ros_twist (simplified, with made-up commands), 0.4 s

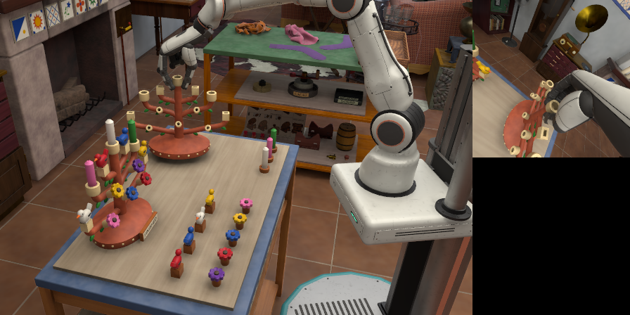R 627 -417 284, 0 -1 -100, 96 -27 0, 17, tips 21 47 176, 34 85 177, 8 87 178, -14 61 79, -31 60 72. Base. Camera 668 1028 879, -14 -84 -52, -99 15 3

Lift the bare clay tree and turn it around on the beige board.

twist: {linear: {x: -0.009, y: 0.004, z: 0.000}, angular: {x: -0.02, y: 0.01, z: 0.90}}
gripper: {position: 0.002}
thumb: {thumb_x: 0.000, thumb_y: 0.000, thumb_z: 0.000}
index: {index_x: 0.000, index_y: 0.000, index_z: 0.000}
middle: {middle_x: 0.000, middle_y: 0.000, middle_z: 0.000}
ring: {ring_x: 0.000, ring_y: 0.000, ring_z: 0.000}
little: {little_x: 0.000, little_y: 0.000, little_z: 0.000}
cmd_vel: {linear: {x: 0.000, y: 0.000}, angular: {z: 0.000}}
